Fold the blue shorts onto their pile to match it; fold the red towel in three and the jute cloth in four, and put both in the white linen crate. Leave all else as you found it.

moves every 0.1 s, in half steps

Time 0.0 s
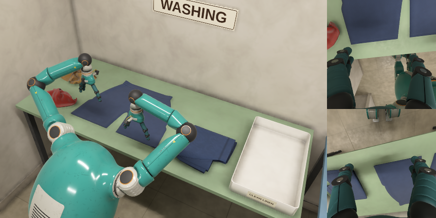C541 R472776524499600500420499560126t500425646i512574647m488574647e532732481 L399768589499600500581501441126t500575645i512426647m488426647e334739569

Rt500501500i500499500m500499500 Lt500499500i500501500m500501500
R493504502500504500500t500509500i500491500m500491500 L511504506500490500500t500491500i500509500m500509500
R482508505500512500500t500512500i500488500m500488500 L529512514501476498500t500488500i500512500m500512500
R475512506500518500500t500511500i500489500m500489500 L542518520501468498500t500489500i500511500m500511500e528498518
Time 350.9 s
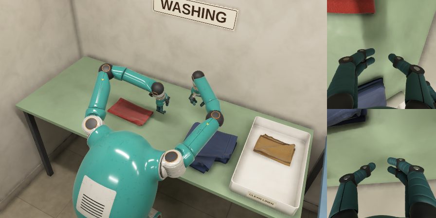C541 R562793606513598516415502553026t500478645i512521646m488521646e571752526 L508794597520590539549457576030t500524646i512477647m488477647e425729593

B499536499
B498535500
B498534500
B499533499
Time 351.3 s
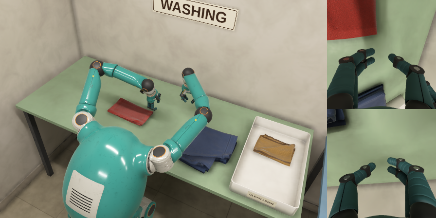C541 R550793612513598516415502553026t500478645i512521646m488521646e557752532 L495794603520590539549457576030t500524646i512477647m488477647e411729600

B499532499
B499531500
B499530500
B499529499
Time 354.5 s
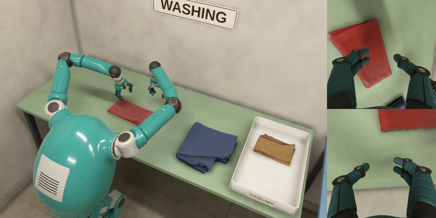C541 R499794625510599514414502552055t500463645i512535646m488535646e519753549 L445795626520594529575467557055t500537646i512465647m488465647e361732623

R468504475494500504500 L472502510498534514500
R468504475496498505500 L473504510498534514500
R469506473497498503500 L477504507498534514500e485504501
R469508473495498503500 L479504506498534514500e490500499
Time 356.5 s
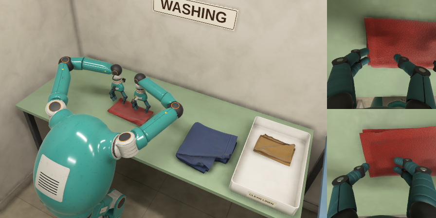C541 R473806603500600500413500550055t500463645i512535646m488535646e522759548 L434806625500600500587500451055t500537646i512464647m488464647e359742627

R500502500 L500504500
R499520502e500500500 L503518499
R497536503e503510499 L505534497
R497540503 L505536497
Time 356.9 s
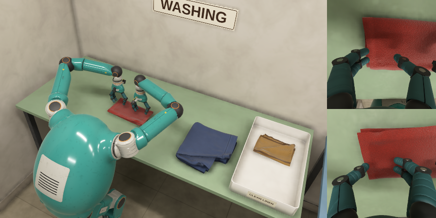C541 R472810603500600500413500549055t500463645i512535646m488535646e522760548 L434810625500600500587500451055t500537646i512464647m488464647e360743628

R497536501 L503532499
R498528499 L503526499
R498520499 L501520498
R500516500 L500516500
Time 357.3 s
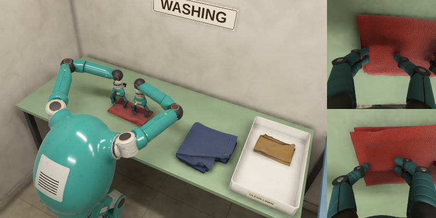C541 R472816604500600500413500549055t500463645i512535646m488535646e522763549 L435816625500600500587500451055t500537646i512464647m488464647e361746629

R500514500 L499514502
R500510500 L500510500
R500508500 L500508500
Ri500501501
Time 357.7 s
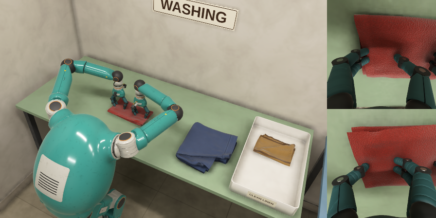C541 R472818604500600500413500549055t500463645i512535646m488535646e522764549 L435818625500600500587500451056t500537646i512464647m488464647e362746629

Rm500501501
Ri500502501m500502501
Li500499500
Rt500504500i500496500m500496500 Lt500496500i500504500m500504500
R499506502t500505500i500495500m500495500 L500506500t500495500i500505500m500505500
R497506503 L503506499t500495500
R497506503t500505500i500495500m500495500 L505506497t500495500i500505500m500505500
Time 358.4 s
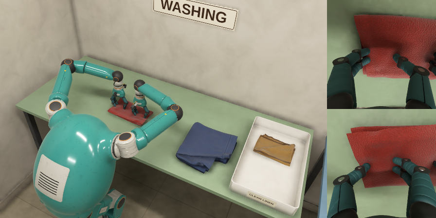C541 R471818604500600501413500549049t500466645i512532646m488532647e522764549 L435818624500600500587500451051t500535646i512467647m488467647e362746629

R497506501500500500500t500505500i500495500m500495500 Lt500495500i500505500m500505500
R497506501i500495500m500495500 L503506499t500494500i500505500m500505500
R497506501t500505500i500495500m500495500 L505506497499500497500i500505500m500505500
R497506501499500502500t500505500i500495500m500495500 L505506497t500494500i500505500m500505500
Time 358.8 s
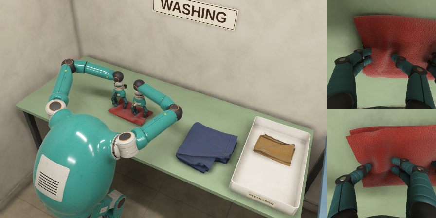C541 R470818604500600501413499549043t500469645i512529646m488529647e522764550 L436818624500600500587500451043t500531646i512470647m488470647e362746629

R499506502i500495500m500495500 L503506497t500494500i500505500m500505500
R499506502499500502500t500505500i500495500m500495500 L505506497497500497500t500494500i500505500m500505500
R497506503t500505500i500495500m500495500 Lt500494499i500505500m500505500
R497506503501500503500t500505500i500495500m500495500 L503506499t500493499i500505500m500505500
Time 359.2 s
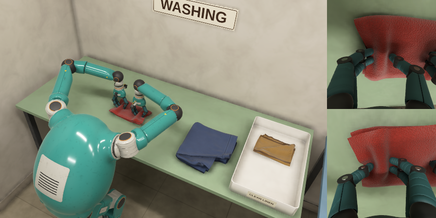C541 R470818605498600501413498549033t500474645i512525647m488525647e522765550 L437818624502600499587498451033t500525646i512475646m488475646e362747629

R497506501t500505500i500495500m500495500 L503506497497500497500i500505500m500505500
R497506501501500503500t500505500i500495500m500495500 L505506497i500505500m500505500
R497506503501500503500t500505500i500495500m500494500 L505506497497500497500t500494500
R497506501501500504500t500505500i500495500m500494500 L505504497497500497500i500504500m500504500
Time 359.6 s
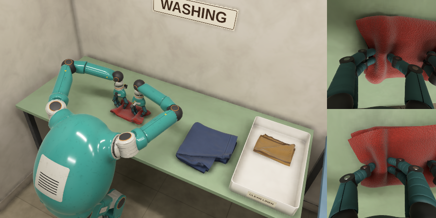C541 R469818605496600503413495549025t500478646i512520647m488520647e522765549 L438818623504600498587495451024t500521646i512480646m488479646e362747629

R497506501501500504500t500506500i500495500m500494500 L503506499497500495500t500495500i500504500m500504500
Rt500501500i500494500m500494500 L503506499t500494499i500504500m500505500
Ri500494499m500493499 Lt500493499i500505500
Ri500493499m500493499 L500506500m500505500
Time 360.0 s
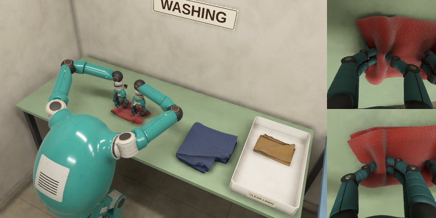C541 R468818606494600504413493549021t500478646i512516647m488517648e522766549 L438817623506600497587493451018t500517646i512482647m488482647e361747629

Ri500493499m500492499 Lt500499499i500505500m500505500
Li500505500m500506500
Ri500494500m500497499 Li500506500m500506500
R502506501i500493499 Li500506499m500507499
Ri500493499 L503504499t500498499i500506499m500507499
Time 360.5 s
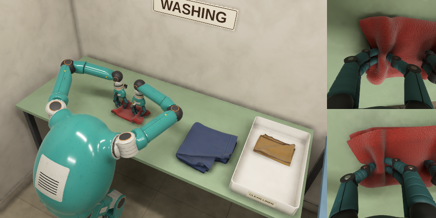C541 R468818606494600504413493549019t500478646i512513648m488515648e522766549 L438817623506600497587493451017t500520646i512486647m488485647e361747629

R500504500i500492499 L503502499i500506499m500507499
R500502500t500506498i500495498m500495498 L503500499t500498499m500507499
R500500500t500513496i500490496m500490497 L503498499498500499500i500506499m500507499
R500496500501500503500t500520492i500485493m500485494 L503496499i500506499m500507499
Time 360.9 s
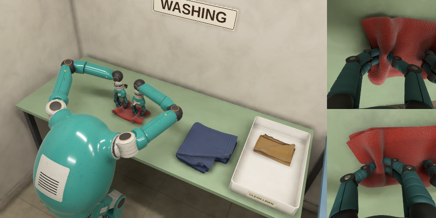C541 R468818606494600503413493549016t500479646i512510647m488513647e522765549 L439817622506600497587493451015t500521646i512489647m488489647e361747629

R500490500t500521491i500484492m500484493 L500490500499500497500t500497499i500506499m500507499
R500484500501500503500 L500484500t500497499i500506499m500508499
R500478500501500503500i500485493 L500478500499500497500t500497499i500506499m500508499
R502474501503500503500t500517493 L500472500497500497500t500497499i500506499m500508498
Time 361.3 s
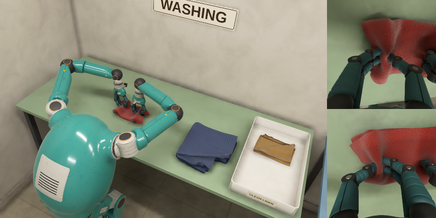C541 R468814606492600504413491549009t500483644i512508646m488510646e523764549 L439814622508600496587491451013t500523647i512492647m488492648e360746629

R502470501503500503500 L500470500497500495500t500497499i500507499
R500470500501500504500 L500472500497500495500i500507499m500507498
R500482500 L500482500t500493498i500504498m500506497
R500494500 Lt500486495i500508495m500511495
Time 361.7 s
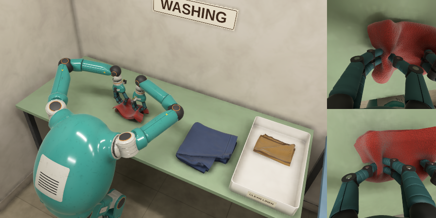C541 R468809606490599505414488549008t500484644i512509647m488510646e523762548 L439808622511599494586488451012t500524647i512495648m488495648e358745628

Lt500479492i500513493m500516492
L500500500t500476490i500515492m500518491
Lm500517491
hold
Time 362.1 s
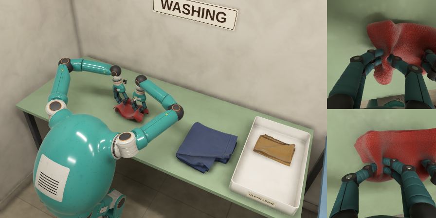C541 R468809606490599505414488549008t500484644i512509647m488510646e523762548 L439808622511599494586488451007t500520645i512496646m488496647e358745628

Lt500480492
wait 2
R499480497502502501500 L500480500500502500500
R497462497502504501500 L501460503500504500500
R496454494500508500500e497470497 L501454503500508500500e502478492
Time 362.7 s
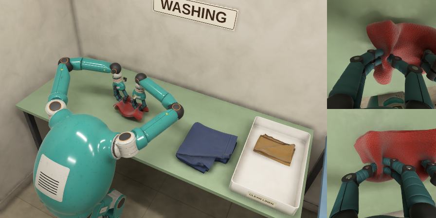C541 R467804605489599507415487551008t500484644i512509647m488510646e523760547 L439803623511599494585488449007t500520645i512496646m488496647e358743628

R495458490500514500500 L501458503500514500500e502480492
R494462487500518500500 L503460505500518500500
R490464486500520500500 L504464506500520500500
R488466486500522500500 L506466506500522500500
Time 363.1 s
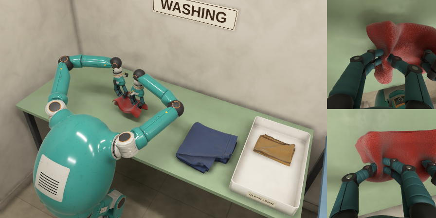C541 R466795603490599508422487562008t500484644i512509647m488510646e523755547 L439794624510599492578488438007t500520645i512497646m488496647e359740627

R487468483500526500500 L506470506500524500500
R485472482500528500500 L506472506500528500500
R482474484500528500500 L507474504500530500500
R482478484500530500500 L509478505500530500500t500480492
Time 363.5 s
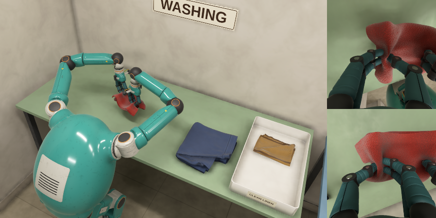C541 R462789599492599510437487577008t500484644i512509647m488510646e522750546 L441788625508599490563488423006t500520645i512497646m488496647e362739626

R480480483500532500500 L511480506501530498500
R480484483499532502500 L511484504500532500500
R480486483499530502500e492474498 L512486502500532500500
R480488485500530500500e492476499 L512488502498530499500
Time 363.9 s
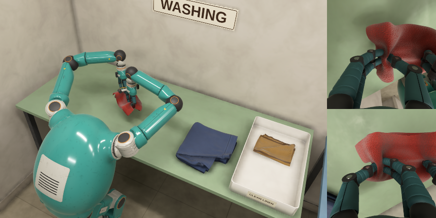C541 R458785596494599512457487589007t500485644i512509647m488510646e520746546 L443784626506599488543487411006t500520645i512497646m488496647e367739626

R479488487500530500500 L510490501500530500500
R480494489500528500500 L510494501500528500500
R482496492500526500500 L511496499501526498500
R484498492500524500500 L511498499501524498500
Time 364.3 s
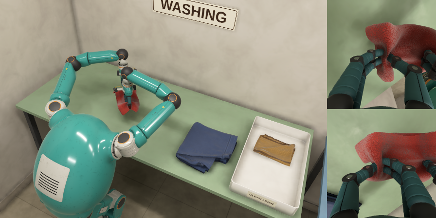C541 R454784593497599513476487596007t500485644i512508647m488510646e518742547 L446783626504599487524487404006t500520645i512497646m488496647e371740626

R485498493502522501500 L509500499500522500500
R487500494502518501500m500486494 L507500498500518500500
R489500496500514500500 L507500498500514500500e509496497
R492500498500510500500i500485493 L504500499500510500500
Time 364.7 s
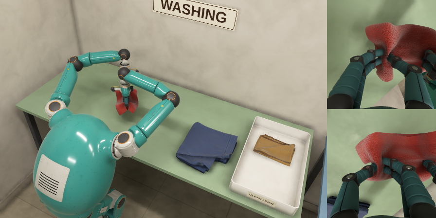C541 R451784592499599514488486598007t500485644i512508647m488510646e516741548 L447783625502599487512487402006t500520645i512497646m488496647e373740626

R496500499500506500500 L503500499500506500500
R498500499500504500500 L501500498500504500500
L500500500
hold
hold
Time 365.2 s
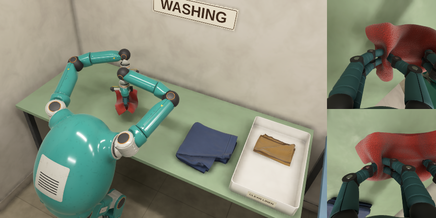C541 R451784592499599514491486599007t500485644i512508647m488510646e515740549 L447783625501599487509487401006t500520645i512497646m488496647e374740626

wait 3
B500499499
B501497492
B501492479
R503500499 B502486464
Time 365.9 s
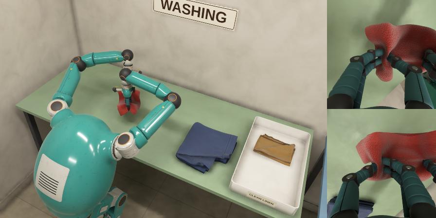C541 R456784589500599514495486599007t500485644i512508647m488510646e518740545 L454783623501599487505486401006t500520645i512497646m488496647e379740626

B503481451
B504477441
B504475434
B503473429
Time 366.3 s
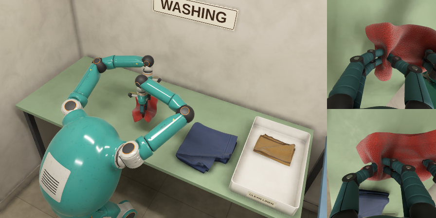C541 R482784573502599514513486598007t500485644i512508646m488509646e533740520 L486783606498599487487487402006t500520645i512497646m488497647e410740624

B503472427
B504472428
B504474432
B503476438
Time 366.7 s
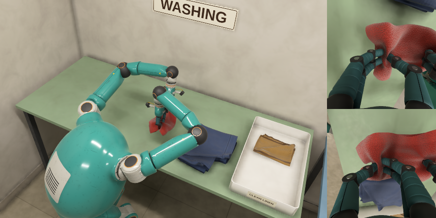C541 R504784552504599513531486594006t500485644i512507646m488509646e545740486 L514783583495599487468487406005t500520645i512497646m488497647e447740614

B502480448
B502485459
L497500501498500499500 B502490473
L499500504 B501495487
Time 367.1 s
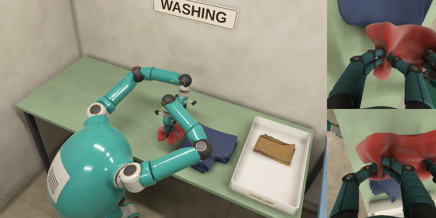C541 R516784535506599513543486589006t500485644i512507646m488509646e548740464 L530783565494599488457486411005t500520645i512497646m488497647e468740604

B501498497
B503497501
B505494501
B507490500
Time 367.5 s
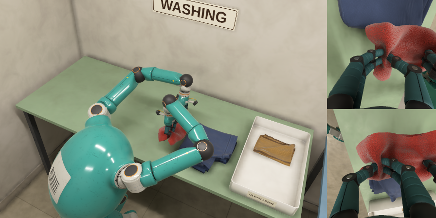C541 R518784534506599512544486589006t500485644i512507646m488509646e550740463 L533783564494599487456486411005t500520645i512497646m488497647e470740603

B509487499
B512484499
B514481499
B516479500
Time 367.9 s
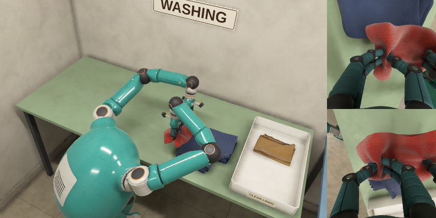C541 R527784530506599512544486589006t500485644i512507646m488509646e558740459 L541783560494599487456486411005t500520645i512497646m488497647e478740599

B517477500
B519474500
B521471499
B523470499
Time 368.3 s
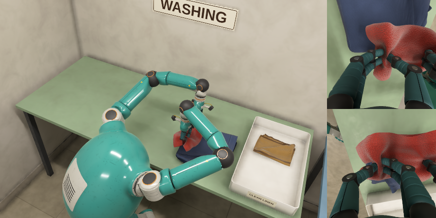C541 R538784524506599512544486589006t500485644i512507646m488509646e570740453 L553783554494599487456486411005t500520645i512497646m488497647e491740593

B524468500
B525466500
B526465500
B527464499
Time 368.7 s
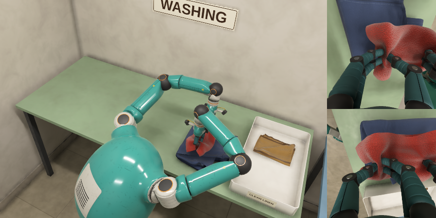C541 R557784515506599512544486589006t500485644i512507646m488509646e587740445 L572783545494599487456486411005t500520645i512497646m488497647e508740586

B528462499
B528461499
B529461500
B529461500
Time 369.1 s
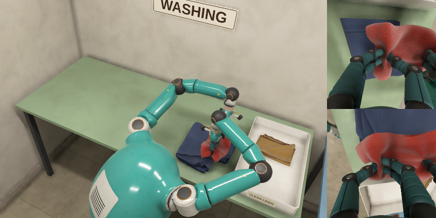C541 R576784506506599512544486589006t500485644i512507646m488509646e606740436 L591783536494599488456486411005t500520645i512497646m488497647e527740577

B529461499
B529461499
B529462499
B528462500
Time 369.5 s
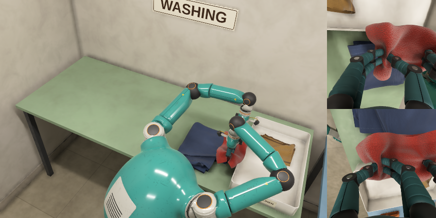C541 R596784497506599512545486588006t500485644i512507646m488509646e625740427 L611783527494599488456486412005t500520645i512497646m488497647e547740568

B527463500
B526465500
B525466499
B524467499
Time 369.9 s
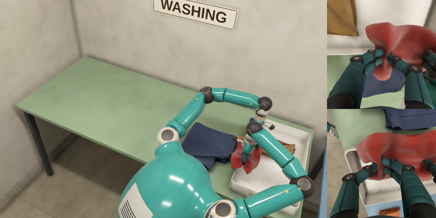C541 R613784489506599512545486588006t500485644i512507646m488509646e643740419 L628783519494599487455486412005t500520645i512497646m488497647e564740560

B523469499
B522471500
B520474500
B518476500
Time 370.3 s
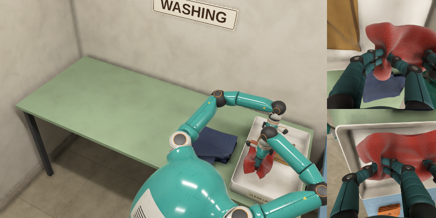C541 R628784483506599512545486588006t500485644i512507646m488509646e657740412 L643783512494599488455486412005t500520645i512497646m488497647e579740553

B516478499
B514481500
B512484500
B510487500
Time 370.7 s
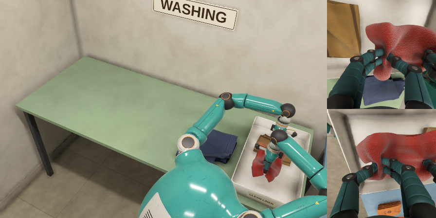C541 R637784478506599512545486588006t500485644i512507646m488509646e667740407 L652783508494599488455486412005t500520645i512497646m488497647e589740548

B508490500
B505492500
B503495500
hold
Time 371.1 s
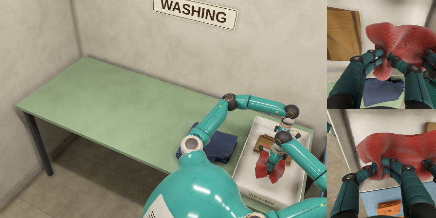C541 R640784477506599512545486588006t500485644i512507646m488509646e671740405 L655783506494599488455486412005t500520645i512497646m488497647e593740546

hold
hold
hold
hold
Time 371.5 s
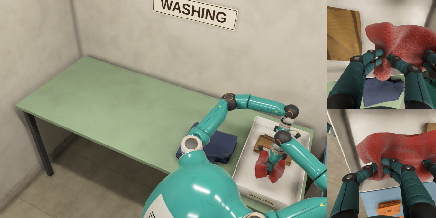C541 R640784477506599512545486588006t500485644i512507646m488509646e671740405 L655783507494599488455486412005t500520645i512497646m488497647e593740546

R508518507t500515494i500487494m500488495 L507528504508500496500t500481492i500512494m500515492
R515536513t500514494 L513554511513500494500t500482493m500515493
R517542514497500501500i500488494m500489495 L515562511515500492500t500483493i500511495m500514493
R515538513t500513495 L514556509515500492500
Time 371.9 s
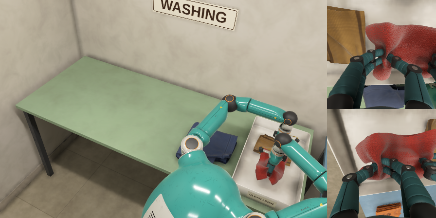C541 R643791479506599511545487589006t500485644i512507646m488509646e672744407 L658794509498600497455496411006t500520645i512497646m488497647e594743547

R510534509i500488495m500489496 L508550507515500492500t500484494
R509532505 L505544504516500490500
R506528502 L503538503513500492500
R502526501499498502500 L502532501508500494500m500513493
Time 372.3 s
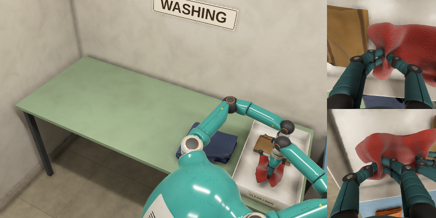C541 R644798481506599511545487589007t500485644i512508647m488510646e673748407 L659803510504600507455508411006t500520645i512496646m488497647e595745547

R498522499m500488495 L500528500505500497500
R499520497 L499528497
R497518495498502499500 L499524497
R497516495 L497520495e503502499
